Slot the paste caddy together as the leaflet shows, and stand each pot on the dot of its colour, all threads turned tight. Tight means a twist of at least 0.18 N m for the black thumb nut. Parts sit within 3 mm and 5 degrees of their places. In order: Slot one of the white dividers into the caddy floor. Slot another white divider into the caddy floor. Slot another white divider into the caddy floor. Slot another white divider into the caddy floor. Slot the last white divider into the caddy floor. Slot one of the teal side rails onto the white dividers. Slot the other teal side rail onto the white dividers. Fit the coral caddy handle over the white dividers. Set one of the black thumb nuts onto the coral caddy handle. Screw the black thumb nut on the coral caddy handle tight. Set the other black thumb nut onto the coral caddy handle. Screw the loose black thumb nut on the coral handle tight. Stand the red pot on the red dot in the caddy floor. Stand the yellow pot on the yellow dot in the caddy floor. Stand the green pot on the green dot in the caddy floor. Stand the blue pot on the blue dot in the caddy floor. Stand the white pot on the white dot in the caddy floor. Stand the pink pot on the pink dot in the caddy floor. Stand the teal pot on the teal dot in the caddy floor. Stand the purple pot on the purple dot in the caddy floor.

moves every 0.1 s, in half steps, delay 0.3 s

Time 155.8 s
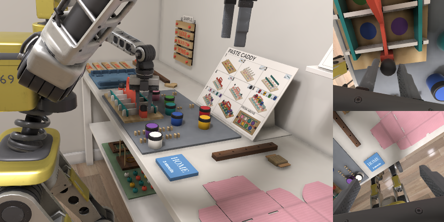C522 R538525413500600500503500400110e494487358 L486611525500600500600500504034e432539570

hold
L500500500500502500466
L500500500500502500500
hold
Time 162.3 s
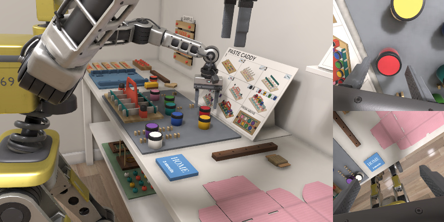C522 R538525413500600500503500400110e494488359 L549612537500600500401500511065e479539546

L500500500500500500480
hold
hold
hold
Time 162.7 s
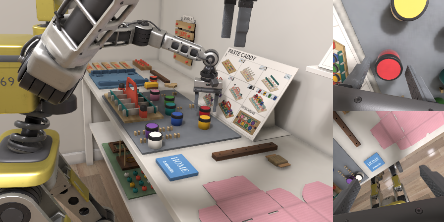C522 R538525413500600500503500400110e494488359 L549614537500600500401500511065e480540546

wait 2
L493474502500496500500
L481450507500490500500
L457440519500472500500
L429446530500456500500
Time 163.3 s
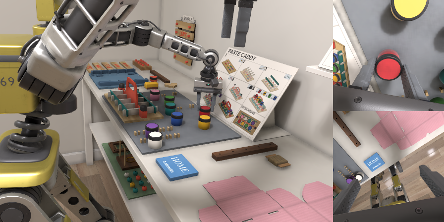C522 R538525413500600500503500400110e494488359 L549614537500600500401500510047e480540546

L413452536500446500500
L409454537499444502500
L411456538499442502500e409478546
L410456540499442502500e406482539
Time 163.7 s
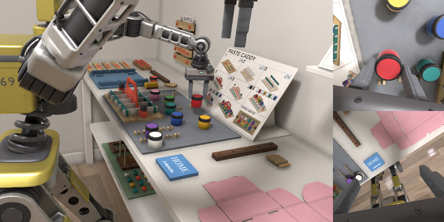C522 R538525413500600500503500400110e494488359 L538601542501600500401501486047e470534554

L408458539499442502500
L406460539500442500500
L406460539500440500500
L406462541499440502500
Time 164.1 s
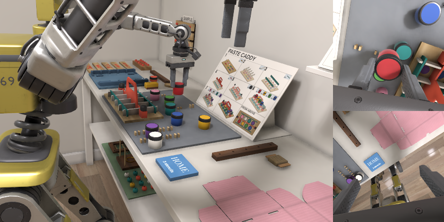C522 R538525413500600500503500400110e494488359 L518592550500600500416500446047e450529565

L406464541499440502500
L406468541499440502500
L406468541499440502500
L403472542499440502500
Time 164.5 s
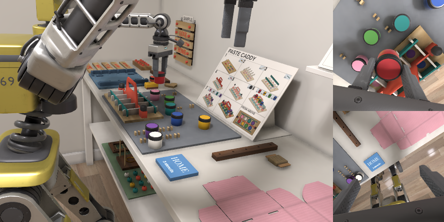C522 R538525413500600500503500400110e494488359 L500584557501600500443500418047e429533569

L403478544500438500500
L403488542499438502500
L411508538499444502500
L420528534499450502500e428524468
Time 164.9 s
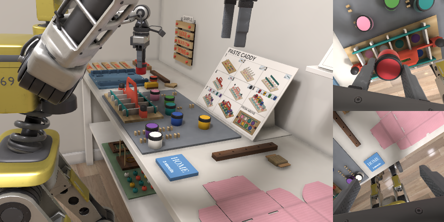C522 R538525413500600500503500400110e494488359 L477577567501600500490500401047e410542569

L438548529501460502500e434502469
L457562519501474502500e447488475
L474572512500484500500
L486572506500492500500
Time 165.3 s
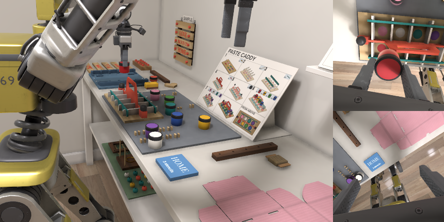C522 R538525413500600500503500400110e494488359 L459581575501600500530499405047e394551563

L493566502
L498556499
L500534500
L502512501
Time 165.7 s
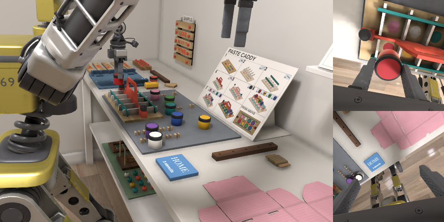C522 R538525413500600500503500400110e494489359 L454596577500600500540500408047e385549558

hold
L500500500
hold
L500500500500498500500
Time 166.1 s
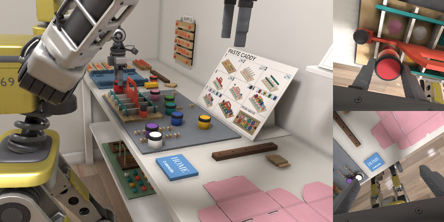C522 R538525413500600500503500400110e494489359 L454602577500600500540500408047e384549558

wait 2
L504504501
L506512502
L503518503e504506501
L499520502
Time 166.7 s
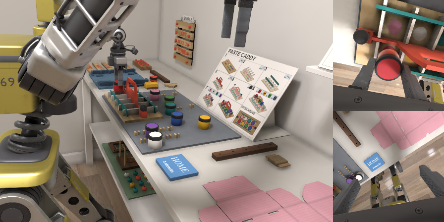C522 R538525413500600500503500400110e494489359 L454602577500600500541500409047e384549558

L500524500
L500526500
L500522500
L500518500500500500503
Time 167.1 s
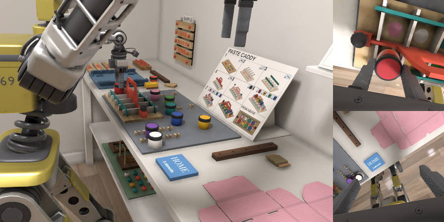C522 R538525413500600500503500400110e494488359 L455606577500600500541500409047e385549558

hold
hold
hold
hold
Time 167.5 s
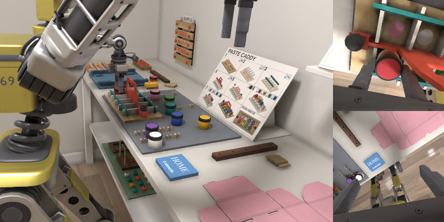C522 R538525413500600500503500400110e494488359 L454611577500600500541500409047e385549558

hold
L500474500
L500444500
L500420500e502504501
L503408497e507506504
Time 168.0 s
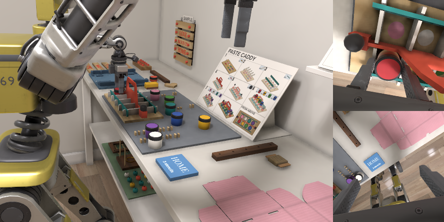C522 R538525413500600500503500400110e494488359 L454611577500600500541500409050e385549558

L518408486e523496515
L537418473500500500504e541486524
L560454456e556480530
L577492444500500500503
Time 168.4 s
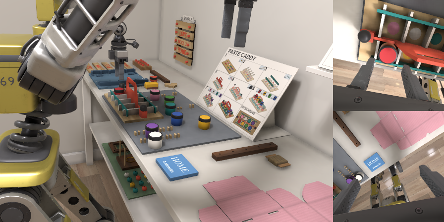C522 R538525413500600500503500400110e494488359 L455593577500600500541500409050e386549558

L585516440
L585522440
L583524440
L583524438500500500504
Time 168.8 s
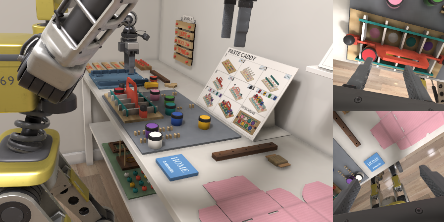C522 R538525413500600500503500400110e494488359 L469585567500600500541500409057e396545564

L583524438
L583524440
L582524442
L583522440
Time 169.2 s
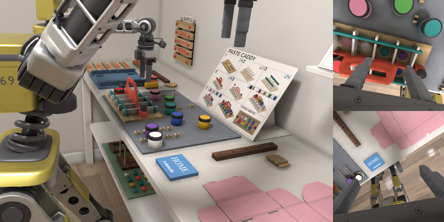C522 R538525413500600500503500400110e494488359 L485589555500600501541501409061e415540569

L585522440
L585522440498498499503
L583522440
L583522440e592494461
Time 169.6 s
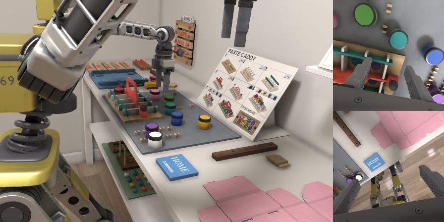C522 R538525413500600500503500400110e494488359 L505595541500600500541501409061e437537569

L583522440e592498453
L583522440
L580522441
L577520444
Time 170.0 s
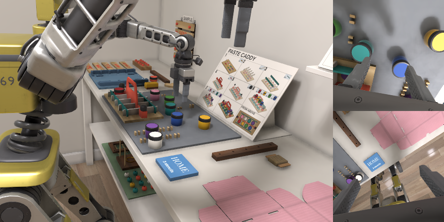C522 R538525413500600500503500400110e494488359 L524600527499600500542500409064e458537562

L564518455
L546514467
L523508484501500498500
L507504496
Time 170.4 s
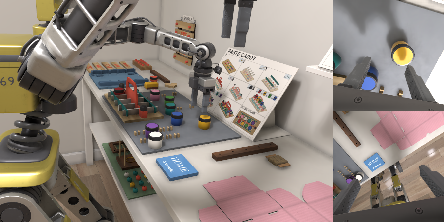C522 R538525413500600500503500400110e494488359 L541605515499600500542500409064e476539549

hold
hold
hold
L500514500
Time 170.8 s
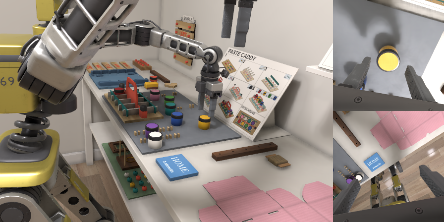C522 R538525413500600500503500400110e494488359 L545607512500600500542500409064e482540544

L500530500
L498536499
L500530500
L500518500
hold
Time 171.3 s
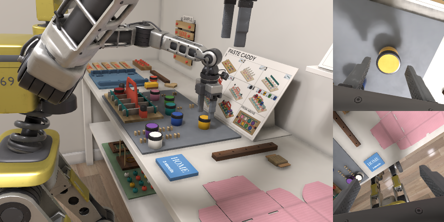C522 R538525413500600500503500400110e494488359 L545610512500600500542500409064e482542544

hold
L500498500500500500481
hold
L500500500
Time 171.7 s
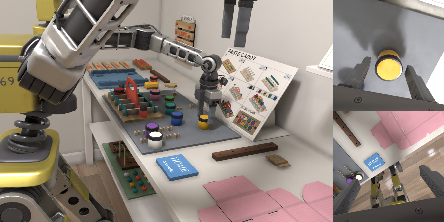C522 R538525413500600500503500400110e494488359 L545614512500600500542500409064e482544543

hold
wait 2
L495472503
L488446507
L462440525
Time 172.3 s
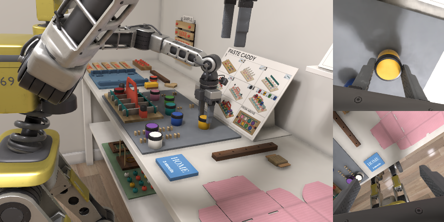C522 R538525413500600500503500400110e494488359 L545614512500600500542500409047e482544543

L433448542
L417450552
L415450551
L413452551
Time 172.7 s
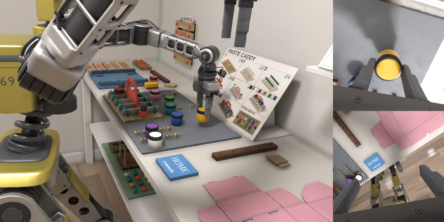C522 R538525412500600500503500400110e494488359 L541605514500600500542500409047e478540548

L413454553e411482546
L412456555e406486541
L410458554
L410460554
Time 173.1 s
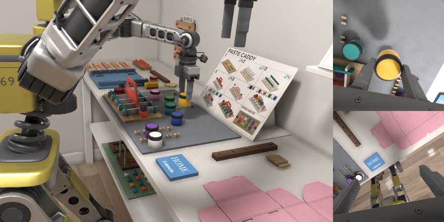C522 R538525413500600500503500400110e494488359 L523595525501600500542500409047e460535561

L410462554
L410464554
L410466556
L408468556
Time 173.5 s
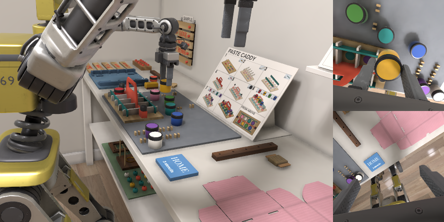C522 R538525413500600500503500400110e494488359 L504586537501600500542500409047e439534568

L408470556
L408472556
L410480556
L420504551e420536474
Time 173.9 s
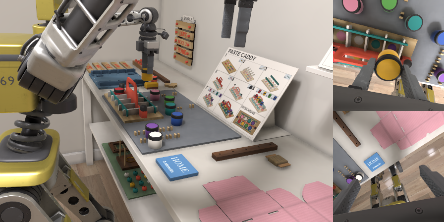C522 R538525413500600500503500400110e494488359 L485578548501600500542500409047e417538570

L435532540e429528472
L460556524
L480572511
L495578505
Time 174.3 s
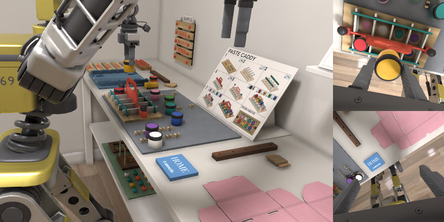C522 R538525413500600500503500400110e494488359 L466575560501600500542500409047e398545565

L499578502
L500570500
L498558499e493502496
L500534500e501508498
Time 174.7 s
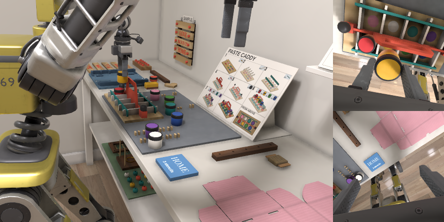C522 R538525413500600500503500400110e494489359 L460590563500600500542500409047e389547561

L502512501e500502500
hold
hold
hold
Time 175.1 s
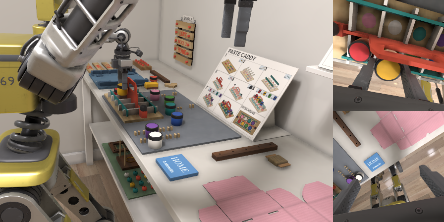C522 R538525413500600500503500400110e494488359 L460602563500600500542500409047e388547560

hold
L502506501500502500500
L501512502
L501518502500502500500
